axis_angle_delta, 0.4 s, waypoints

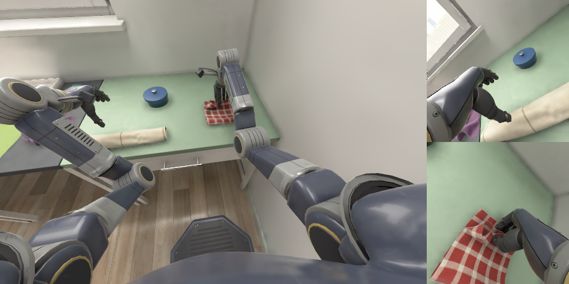R 667 -123 825, -29 0 -96, 96 0 -29, 0, tips 16 41 122, 21 56 125, 4 57 125, -13 54 122, -28 56 109. L 541 318 951, 26 -1 -97, -97 -1 -26, 90, tips 14 6 124, 21 -100 125, 4 -100 125, -12 -100 122, -27 -96 106. Base. Head -9 54. Camera 106 -10 1298, 57 -9 -82, -15 -99 0

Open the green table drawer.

right position: 1.0 0.0 0.1; rotation: -0.07 -1.00 0.01 4.5; gripper: 2.2; thumb: -0.1 -1.2 0.2; index: 0.0 0.9 0.0; middle: 0.0 0.9 0.1; ring: 0.0 1.1 0.0; little: 0.0 1.1 0.0
left position: 0.0 0.0 0.0; thumb: 0.0 0.0 0.0; index: 0.0 0.0 0.0; middle: 0.0 0.0 0.0; ring: 0.0 0.0 0.0; little: -0.1 -0.3 -0.1
head: 0.0 -0.1
